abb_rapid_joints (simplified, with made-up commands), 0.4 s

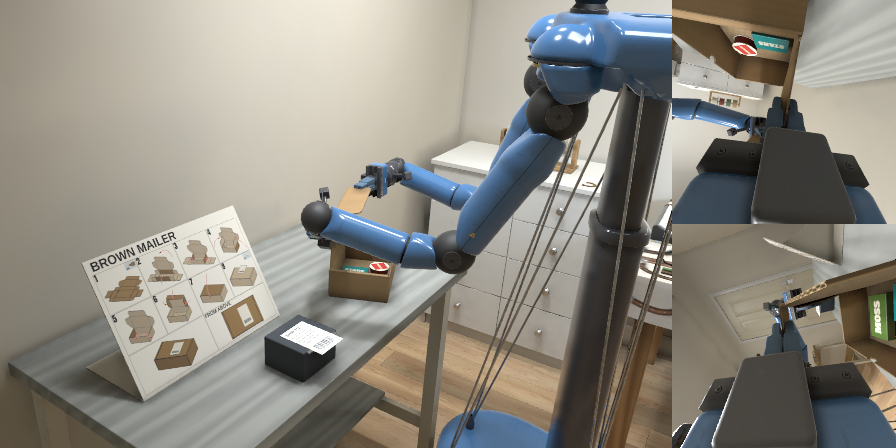R joints 20 11 90 89 -92 15, 546 -146 1038, 31 95 -2, -6 0 -100, 6. L joints 1 21 83 56 -97 102, 567 37 955, 2 -82 -57, 100 3 0, 9. Torso joints 703. Base. Camera 187 1452 1590, 24 -90 -38, -96 -27 3
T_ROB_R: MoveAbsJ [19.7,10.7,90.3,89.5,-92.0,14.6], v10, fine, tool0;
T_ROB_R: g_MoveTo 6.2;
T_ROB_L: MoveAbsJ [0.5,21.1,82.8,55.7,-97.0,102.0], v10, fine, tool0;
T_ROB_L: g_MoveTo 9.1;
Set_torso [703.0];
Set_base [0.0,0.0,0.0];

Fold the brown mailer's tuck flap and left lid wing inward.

T_ROB_R: MoveAbsJ [18.7,13.5,74.1,100.5,-93.6,-31.8], v200, fine, tool0;
T_ROB_R: g_MoveTo 0.5;
T_ROB_L: MoveAbsJ [0.4,21.2,82.7,55.6,-96.9,102.2], v10, fine, tool0;
T_ROB_L: g_MoveTo 0.0;
Set_base [0.0,0.2,0.0];
